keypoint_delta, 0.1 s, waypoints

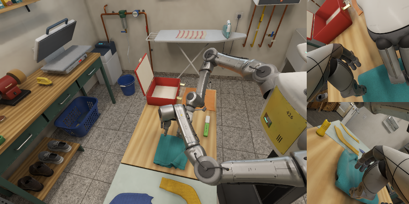R 104 866 626, -26 93 -25, -36 -33 -87, 51, tips 13 17 134, 25 84 135, 7 85 135, -11 86 132. L -5 859 656, -15 96 -24, -5 -25 -97, 51, tips 13 -17 134, 25 -84 135, 7 -84 135, -11 -85 131. Base. Camera 934, -7 67 74, 99 10 0

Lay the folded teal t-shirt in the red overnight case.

R501524498496498496500501503t500500500i500500500m500500500r500500500 L499528500507502499500500509t500500500i500500500m500500500r500500500 B500500500
